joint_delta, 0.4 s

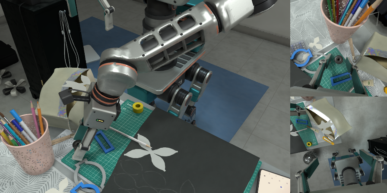R joints 131 6 -92 93 -101 109 -128, 493 41 224, 0 0 -100, 0 -100 0, 144. L joints -58 144 55 80 126 -47 0, 768 237 38, 32 -32 -89, -71 -71 0, 56. Torso joints 162. Camera 1041 653 619, -61 -44 -66, -59 81 0

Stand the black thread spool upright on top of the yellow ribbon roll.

R500500500500500500500501 L500500500500500500500444
